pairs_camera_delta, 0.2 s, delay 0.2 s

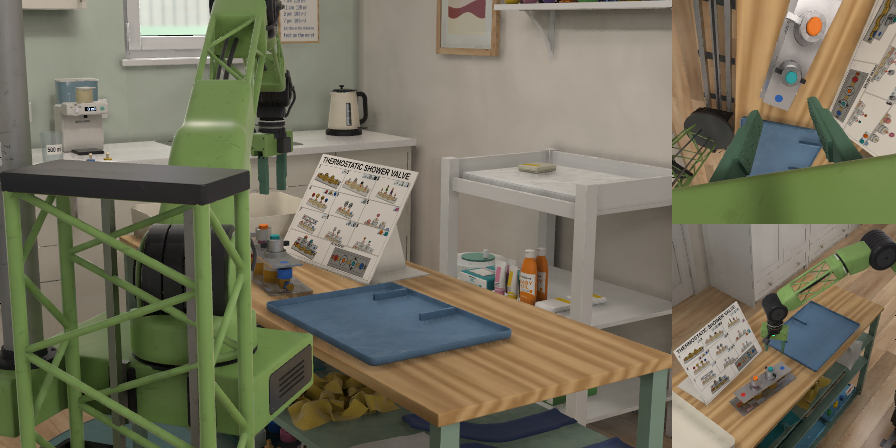R -150 -80 2359, 1 98 20, 52 -18 83, 60. Base. Camera 628, 0 -98 -20

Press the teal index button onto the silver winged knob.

done
